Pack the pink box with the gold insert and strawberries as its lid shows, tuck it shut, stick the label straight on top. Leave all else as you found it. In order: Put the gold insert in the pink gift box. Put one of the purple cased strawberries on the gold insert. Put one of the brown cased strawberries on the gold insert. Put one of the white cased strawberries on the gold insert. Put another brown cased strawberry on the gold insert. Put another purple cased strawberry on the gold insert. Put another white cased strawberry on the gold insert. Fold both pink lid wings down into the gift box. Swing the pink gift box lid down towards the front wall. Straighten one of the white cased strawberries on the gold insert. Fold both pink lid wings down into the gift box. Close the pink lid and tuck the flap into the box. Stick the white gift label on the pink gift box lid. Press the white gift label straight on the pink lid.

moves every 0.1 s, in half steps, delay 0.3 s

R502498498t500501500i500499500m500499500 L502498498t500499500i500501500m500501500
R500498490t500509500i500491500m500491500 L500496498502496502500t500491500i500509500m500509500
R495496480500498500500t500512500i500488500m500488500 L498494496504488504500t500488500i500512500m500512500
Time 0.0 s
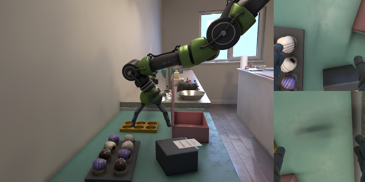C510 R519571564498600501532500595126t500425646i512574647m488574647e600500537 L512571457497600504599503489126t500575645i512426647m488426647e573486428

R490494466498498500500t500511500i500489500m500489500 L496490492506478508500t500489500i500511500m500511500
R488494457498496500500t500510499i500490499m500490499 L494488490508468510500t500489500i500511500m500511500
R485494447496496500500t500511500i500489500m500489500 L489486488513462511500t500489500i500511500m500511500
R481494439496496500500t500511500i500489500m500489500 L487484489515458513500t500489500i500511500m500511500
R479492431496496500500t500512500i500488500m500488500 L485482489515456513500t500489500i500511500m500511500
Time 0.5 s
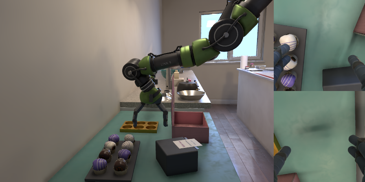C510 R517571560498600500531501595103t500439646i512559647m488559647e599500536 L511570456493600506600507500104t500561646i512440647m488440647e576489425

R476492427496494500500t500511500i500489500m500489500 L488482491513456513500t500489500i500511500m500511500
R476492425496494500500t500511500i500489500m500489500 L486482491513456513500t500489500i500511500m500511500
R474492423496494502500t500511500i500488500m500488500 L486484491515456513500t500489500i500511500m500511500
R474492423494494502500t500512500i500488500m500488500 L486484491515456515500t500497500i500502500m500502500
R474492423494494502500t500512500i500488500m500488500 L487484489515454515500t500488498i500509499m500509499
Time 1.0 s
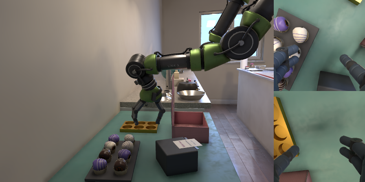C510 R513570547498600497527503596069t500456646i512543647m488543647e598500532 L507567455481598511594514531070t500544646i512457647m488457647e584496419

R474492423494494500500t500505499i500497499m500497499 L488484491515456515500t500498499i500502499m500502499
R474492423496494500500t500514497i500489498m500489498 L488482491515456513500t500488498i500510499m500510499
R474492425496494500500t500505499i500496499m500496499 L486482491515456513500t500501500i500501500m500501500
R476492427496494500500t500512497i500490498m500490498 L486484491513454513500t500501501
R479494433496496500500t500496501i500501501m500501501 L486484491513454513500t500504501
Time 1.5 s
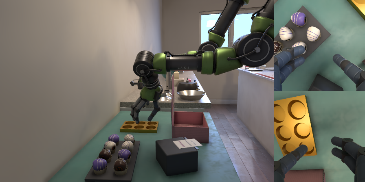C510 R507569531498600494523507597041t500471645i512529646m488529646e595499528 L504564453468594513577518561051t500534645i512466646m488466646e592501415

R481494441496496500500 L486484493513456515500
R484494449496496500500 L486484493515456515500
R486494457 L486484493515456515500
R492496468 L486484493515456513500
R497498482498498500500 L488484493513456513500
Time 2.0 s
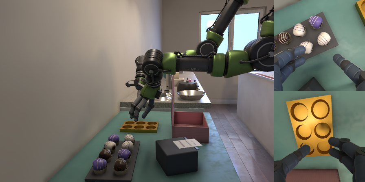C510 R502568516498600491519509598037t500472645i512526646m488526646e591498524 L499560451454588508548517586051t500535645i512466646m488466646e600504413

L486482495513456515500
L486484495513456515500
L486482495515454515500
L486484493515454515500
L486482493515456515500
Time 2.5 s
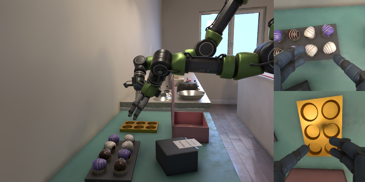C510 R501568513499599490518510598037t500472645i512526647m488526647e589497523 L495557450444583500517512598051t500535645i512466646m488466646e607506412

L486484495513458513500
L488486495511462512500
L490488494508468510500
L494490496506478508500
hold
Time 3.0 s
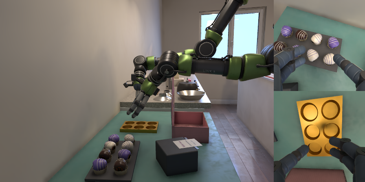C510 R501568513499599490518510598037t500472645i512526647m488526647e589497523 L492554448439578490488503599051t500535645i512466646m488466646e612507412

hold
hold
hold
hold
hold
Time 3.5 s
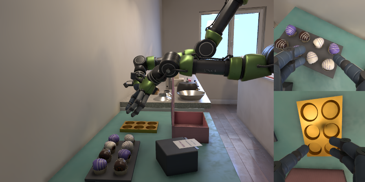C510 R501568513499599490518510598037t500472645i512526647m488526647e589497523 L491553448437577486478500598051t500535645i512466646m488466646e613507412

R504496498 L504498498
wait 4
R504498498
R504498494 L502498494 B500498500
R503498488 L501498488 B500495500
R501498482 L503498482 B500492500
R501500480 L503498480 B501490500
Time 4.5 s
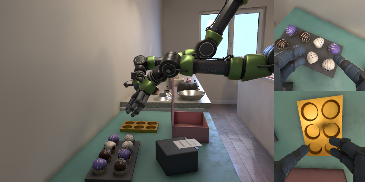C510 R501567513499599490518510598037t500472645i512526647m488526647e590497523 L491553448437577486478500598051t500535645i512466646m488466646e613508412

R503500476 L503498476 B501489499
R503500470 L501498470 B501487499
R502498464 L500500464 B500486499
R502498460 L502498460 B500485500
R502498460 L504498460 B500484500
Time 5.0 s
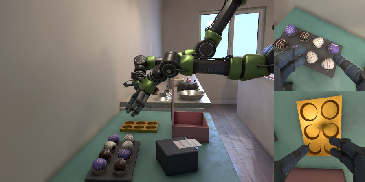C510 R501567514499599490518510598037t500472645i512526647m488526647e590498527 L491553449437577486479500598051t500535645i512466646m488466646e614508416

R502498460 L504498460 B501484500
R502498460 L502498460 B501484499
R500498460 L500500460 B501485499
R500498462 L500500462 B501485499
R500498464 L502500464 B501487500
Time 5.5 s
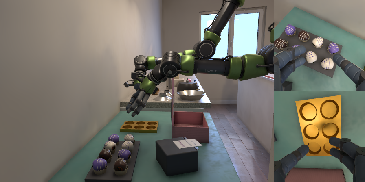C510 R501567514499599490519510598037t500472645i512526647m488526647e590498532 L491553449437577487479500598051t500535645i512466646m488466646e615508423

R503498470 L502498468 B500488500
R503498472 L503498472 B500491500
R503498478 L503496478 B500493499
R501498484 L503498484 B500495499
R501498488
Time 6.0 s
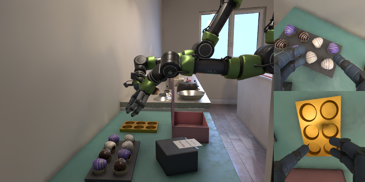C510 R501567514499599490519510598037t500472645i512526647m488526647e591498537 L491553449437577486479500598051t500535645i512466646m488466646e616508428

R502498494
hold
L502498498
hold
hold
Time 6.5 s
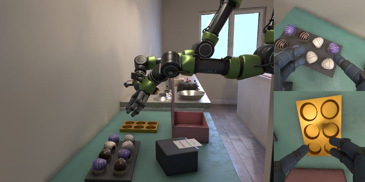C510 R501567514499599490519510598037t500472645i512526647m488526647e591498537 L492553448437577487479500598051t500535645i512466646m488466646e617508429

hold
R502504500 L502504500
R502516500e496516500 L502516500e496518500
R502534500e496534500 L502536500e496536500
R502552500e496550500 L502552500e496550500
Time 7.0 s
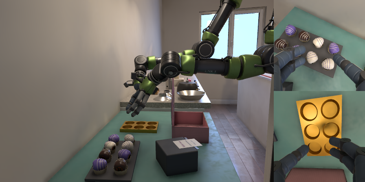C510 R501568513498599490519510598037t500472645i512526647m488526647e591498537 L492553448437577487479500598051t500535645i512466646m488466646e617508429

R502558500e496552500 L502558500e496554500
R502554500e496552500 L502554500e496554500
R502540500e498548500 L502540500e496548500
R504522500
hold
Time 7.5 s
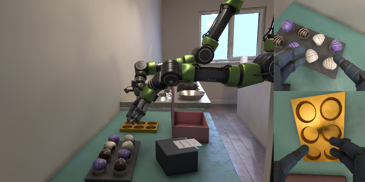C510 R501577513498599490519510598037t500472645i512526647m488526647e590507537 L491563448437577487479500598051t500535645i512466646m488466646e616517429

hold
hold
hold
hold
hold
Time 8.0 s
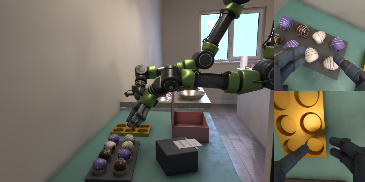C510 R501580513498599490519510598037t500472645i512526647m488526647e591511537 L492566448437577487479500598051t500535645i512466646m488466646e617521429

R490498490502500502500
R479500477506500506500
R464500464510500510500
R456502454513502511500
R447500448513502513500 L502500500
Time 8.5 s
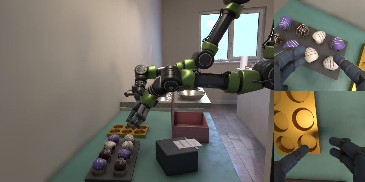C510 R500580512497600491519509598037t500472645i512526647m488526647e590510537 L492566448437577487479500598051t500535645i512466646m488466646e616521429

R447500446513502513500
R452498454511500512500
R462498462508500510500
R477498477506500508500
hold
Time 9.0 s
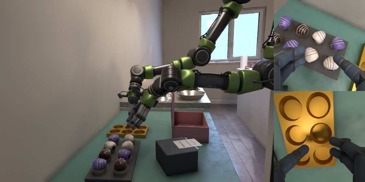C510 R489581502489599500519502598037t500472645i512526647m488526647e582505531 L491566448437577487479500598051t500535645i512466646m488466646e617521429

hold
R502498500
hold
hold
R502516500
R504532500
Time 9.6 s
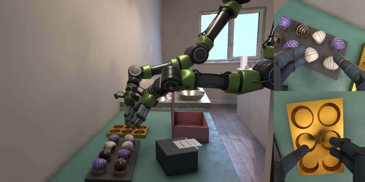C510 R486581499486599503519500598037t500472645i512526647m488526647e580503529 L492566448437577487479500598051t500535645i512466646m488466646e617521429

R504544500
R504546500
R504544500
R504540500
R504526500
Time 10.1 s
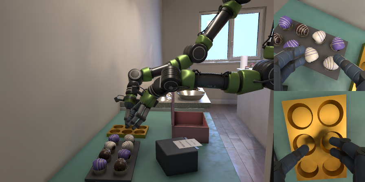C510 R486587499486599503519500598037t500472645i512526647m488526647e577501528 L492566448437577487479500598051t500535645i512466646m488466646e617521429

R504512502
hold
Rm500501501
hold
Rm500502501
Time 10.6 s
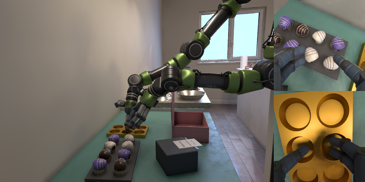C510 R486592499486599503519500598037t500472645i512526647m488526646e573498528 L492566448437577487479500598051t500535645i512466646m488466646e617521429

Rt500504500i500495500m500497501
hold
Rt500504500i500495500m500497501
Rt500504501i500495500m500496501
Rt500504500i500495500
Rt500504500i500495500m500496500
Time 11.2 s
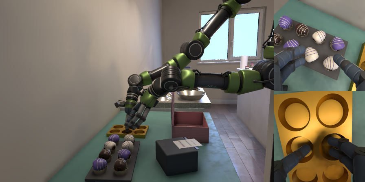C510 R486592499486599503519499598030t500476645i512522647m488525646e573497528 L492566448437577487479500598051t500535645i512466646m488466646e616521429

Rt500505500i500495500m500495500
Rt500505500i500495500
Rt500499500i500495500
Rt500499500i500495500m500496501
Ri500495500
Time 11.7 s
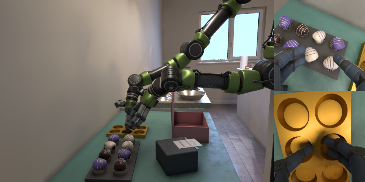C510 R486592499486599503519499598020t500481646i512514647m488522646e573497528 L492566448437577487479500598051t500535645i512466646m488466646e616521429

Ri500495500m500496501
Ri500499500m500495500
hold
Rm500495500
hold
Rm500496501
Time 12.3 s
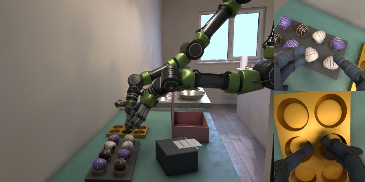C510 R486592500486599503519499598018t500479646i512510647m488518646e573497528 L492566448437577487479500598051t500535645i512466646m488466646e616521429

Rm500496501
Rm500496501
Rm500496501
Rm500495500
Rm500495500
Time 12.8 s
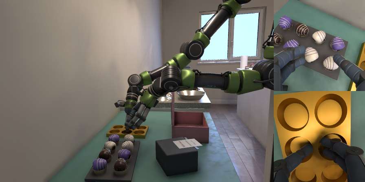C510 R486592499486599503519500598016t500479646i512511647m488513646e573498528 L492566448437577487479500598051t500535645i512466646m488466646e616521429

Rm500495500
Rt500503499i500497499m500501500
Rt500507498i500495498m500498499
Rt500510496i500493497m500496498
R504492500
R504472500t500509497
R506450506500494500500m500495499
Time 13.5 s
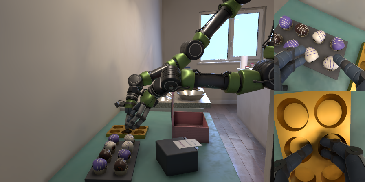C510 R486592499486599503519500598012t500480645i512509646m488510646e573498528 L492566448437577487479500598051t500535645i512466646m488466646e616521429

R511436516500484500500t500505499i500496499m500496499
R517442527500470500500
R522464537500460500500t500506498i500494498m500495498
R522486543500454500500t500507498
R522496543500452500500t500506498
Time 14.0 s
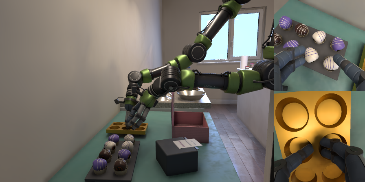C510 R486585500486599502514500599012t500481645i512510647m488510646e579503530 L491566448437577487479500598051t500535645i512466646m488466646e617521429

R520500543500452500500t500505499i500495498m500496499
R522500543500452498500
R520500537500460498500
Rm500496498
R508498510
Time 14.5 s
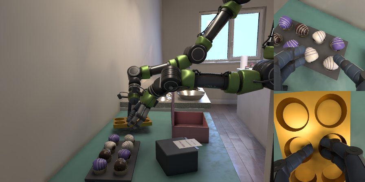C510 R490582509486599498481500598012t500481645i512510647m488510646e578502534 L491566448437577487479500598051t500535645i512466646m488466646e617521429

hold
hold
hold
R509498514500484500500
R515500529500468500500
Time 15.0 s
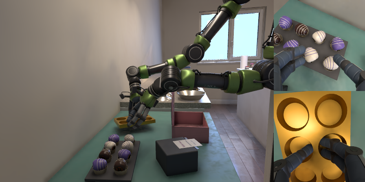C510 R492583513487599495467500595012t500481646i512509647m488510646e577501535 L492566448437577487479500598051t500535645i512466646m488466646e617521429

R522500541500456500500
R524500545500452500500
R524500545500452500500
R524498545500452500500
R524498545500452500500
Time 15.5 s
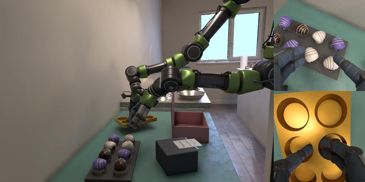C510 R495583519488599492446500584012t500481646i512509647m488510646e575500538 L492566448437577487479500598051t500535645i512466646m488466646e617521429

R524498545500450500500
R526500543500450500500
R524500545500452500500
R524500543500452500500
R524500543500452498500
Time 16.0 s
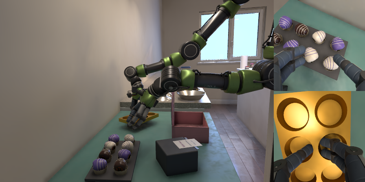C510 R499583527491599489422500562012t500481646i512509647m488510646e572497541 L492566448437577487479500598051t500535645i512466646m488466646e617521429

R524502543502452498500
R524502543502452500500
R524502541502452500500
R524504541500450500500
R524504539500450500500
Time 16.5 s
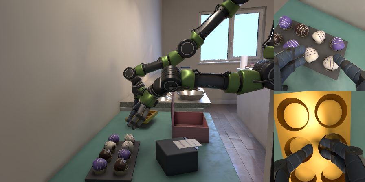C510 R504584536496599486405500532012t500481646i512509647m488510646e569495543 L492566448437577487479500598051t500535645i512466646m488466646e617521429

R524504539500452500500
R524506539500452502500
R524506539500452502500
R524508539502452502500
R524506537502452500500
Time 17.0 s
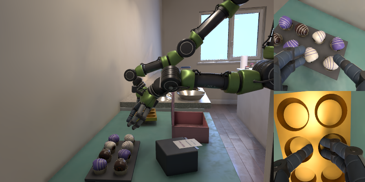C510 R508585545500599485400500497012t500481646i512509647m488510646e569495545 L492566448437577487479500598051t500535645i512466646m488466646e617521429

R528506535502452500500
R534506532500452500500
R541504528500450502500
R549500524500450502500
R559498519502452502500
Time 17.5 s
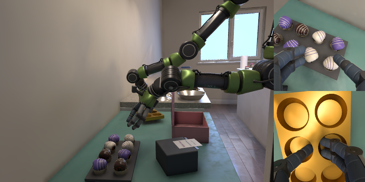C510 R514587553505599486409499459012t500481646i512509647m488510646e574499545 L491566448437577487479500598051t500535645i512466646m488466646e617521429

R567494513502452500500
R578492508502452500500
R586490504500452500500
R596488499500452500500
R602486495502452500500t500506498i500494498
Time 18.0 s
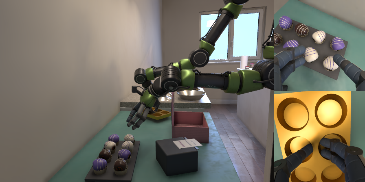C510 R525587557508599489426498433012t500481646i512509647m488510646e591511543 L492566448437577487479500598051t500535645i512466646m488466646e617521429

R608484493502450500500t500507497i500493497m500495498
R610484491502450500500t500508497
R609480487500452500500
R609476481500452500500
R609470471500452500500
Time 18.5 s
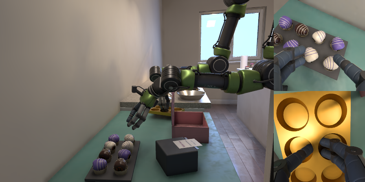C510 R546584556511599493454499411011t500481645i512509647m488510646e618521539 L492566448437577487479500598051t500535645i512466646m488466646e616521429

R610464463502452498500t500506498i500494497
R610456453502452498500t500505499i500495498m500496499
R606450447500452498500t500506498i500494497m500495498
R595450439500452500500t500507498
R581456436500452500500t500508497i500493497
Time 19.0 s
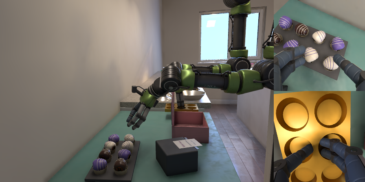C510 R571577549513599499491500400012t500481645i512509646m488510646e645522539 L492566448437577487479500598051t500535645i512466646m488466646e616521429

R561464433500452500500
R541474430500452498500
R517484427498452498500
R500492424498452498500
R488496422498452500500
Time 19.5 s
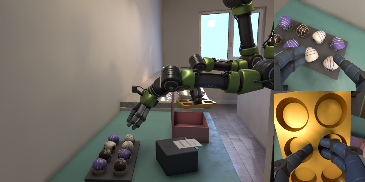C510 R585569536513599504526501403011t500481645i512509646m488509646e662518548 L492566448437577487479500598051t500535645i512466646m488466646e616521429

R482498421500450500500t500505499i500496499m500496499
R478500423500450500500i500495498m500496498
R476500425500452500500i500495498
R472500425498452500500
R468500427498452500500m500497499
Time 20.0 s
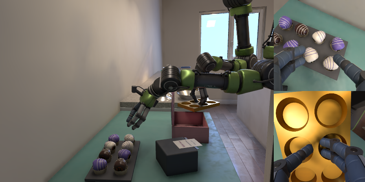C510 R582568521512599508555500417012t500481645i512509646m488510646e655519552 L491566448437577487479500598051t500535645i512466646m488466646e616521429

R464500428498452500500
R461500430500452500500
R457500432500452500500
R455500434500452500500
R453500436498452500500
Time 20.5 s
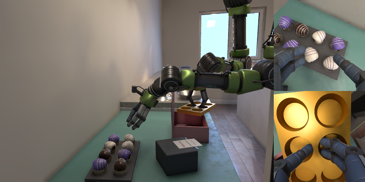C510 R575569506509599512580500441012t500481645i512509646m488510646e647521548 L492566448437577487479500598051t500535645i512466646m488466646e616521429

R453500440498454500500
R458500450498462502500
R466500462498470502500t500506498m500495498
R481500477500482502500t500505498m500496498
hold
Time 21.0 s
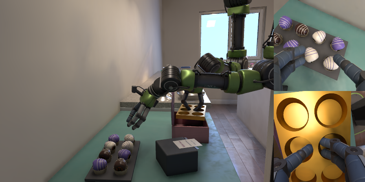C510 R565569493505599514595499470012t500481645i512509646m488510646e639522541 L492566448437577487479500598051t500535645i512466646m488466646e616521429

hold
hold
hold
hold
hold
R502500502
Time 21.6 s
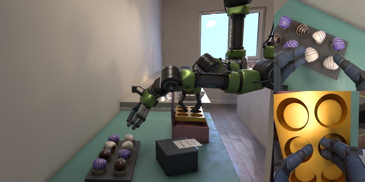C510 R562569490503599514598500478012t500481645i512509646m488509646e638522540 L492566448437577487479500598051t500535645i512466646m488466646e616521429

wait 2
R502518506500498498500
R500538508
R498566508500498498500
R494580506498498498500
R494584504
R494576504t500506498
R496564502t500507498i500494498m500495499
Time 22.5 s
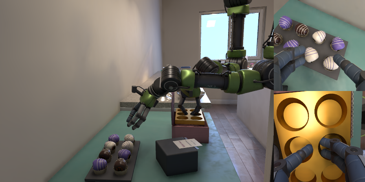C510 R562576491504599514598499479012t500481645i512509646m488509646e638522540 L492566448437577487479500598051t500535645i512466646m488466646e616521429

R498550502t500508497i500493497m500495498
R500530500t500506498i500494497
Rt500505499i500495498m500496499
hold
hold
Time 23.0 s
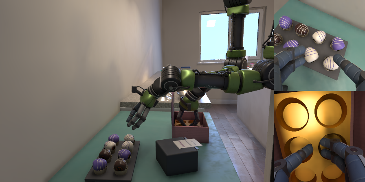C510 R560591492505599513598498480011t500481645i512509646m488509646e637522539 L492566448437577487479500598051t500535645i512466646m488466646e616521429

Rt500507498m500496498
Ri500494498m500495498
R502490500t500504499i500497499m500498499
R502472500t500499500i500499500m500499500
R502442502t500498500i500501500m500501500
R504412502502500502500t500497500i500503500m500503500
R513396513502500508500t500496500i500504500m500504500
